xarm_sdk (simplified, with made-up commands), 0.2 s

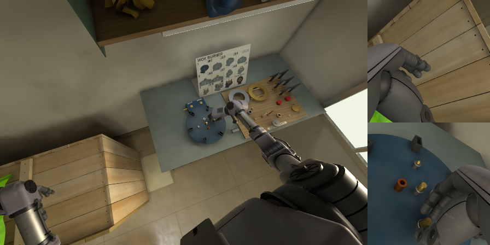R 401 -406 63, 0 -1 -100, 61 79 -1, 21, tips 15 29 124, 22 65 125, 5 65 125, -11 40 66, -27 37 59. L 410 524 292, -54 21 -81, -84 -13 52, 96, tips 15 12 123, 26 -105 124, 5 -106 125, -16 -106 122, -40 -102 103. Base. Camera 207 -29 943, 31 -19 -93, -53 -85 0
right.set_servo_cartesian([400.6, -406.2, 63.0, -179.4, 0.6, 142.6])
right.set_gripper_position(182)
right.move_thumb(15.3, 29.0, 124.4)
right.move_index(22.0, 64.6, 125.4)
right.move_middle(5.0, 64.5, 125.4)
right.move_ring(-11.3, 40.3, 65.7)
right.move_little(-27.0, 37.5, 59.2)
left.set_servo_cartesian([410.1, 523.8, 292.1, 147.3, 14.7, -90.1])
left.set_gripper_position(850)
left.move_thumb(15.0, 12.0, 123.1)
left.move_index(25.9, -105.4, 124.4)
left.move_middle(5.0, -106.2, 125.3)
left.move_ring(-16.1, -106.4, 121.7)
left.move_little(-39.7, -102.0, 103.2)
base.move(0.0, 0.0, 0.0)

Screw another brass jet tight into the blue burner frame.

right.set_servo_cartesian([401.4, -405.8, 64.3, -179.7, -0.1, 170.1])
right.set_gripper_position(152)
right.move_thumb(15.3, 32.0, 124.4)
right.move_index(22.0, 61.6, 125.3)
right.move_middle(5.0, 61.5, 125.4)
right.move_ring(-11.5, 40.0, 65.6)
right.move_little(-27.4, 37.8, 58.5)
left.set_servo_cartesian([410.3, 524.0, 292.3, 147.4, 14.6, -90.1])
